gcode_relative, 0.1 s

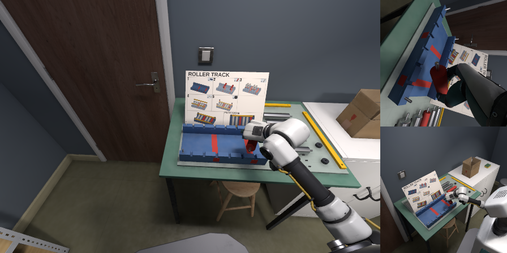R 452 -379 142, 42 -51 -75, 63 76 -15, 29, tips 15 26 124, 25 69 125, 6 70 125, -10 43 56, -22 42 51. Base. Camera 70 -22 653, 69 -14 -71, -20 -98 0

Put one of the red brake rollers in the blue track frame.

G91 G1 X11.2 Y16.9 Z-5.5 A1.0 B-1.9 C3.7 S13.7
